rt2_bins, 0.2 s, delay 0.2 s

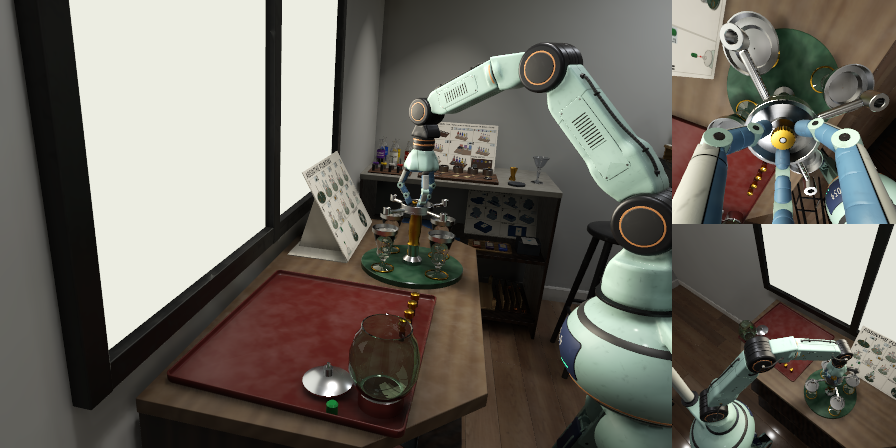R 478 -314 207, 0 0 -100, -100 10 0, 32, tips 0 -24 147, 20 11 147, -22 11 147. Base. Camera 352 1049 562, 25 -92 -31, -96 -27 4

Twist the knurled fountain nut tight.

0 128 128 128 128 128 213 189 128 128 128 128 128 128 128 128 128 128 128 128
